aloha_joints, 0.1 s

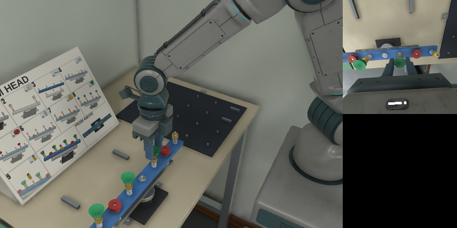R joints -48 24 -19 113 12 45 23, 442 245 148, -1 1 -100, -1 -100 -1, 31. Torso joints 566. Base. Camera 97 761 738, 40 -69 -60, -86 -51 2
[-0.838, 0.419, -0.334, 1.966, 0.204, 0.794, 0.394, 0.28, 0.566, 0.000, 0.000, 0.000]

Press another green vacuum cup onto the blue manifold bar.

[-0.839, 0.418, -0.334, 1.966, 0.203, 0.795, 0.395, 0.38, 0.566, 0.000, 0.000, 0.000]
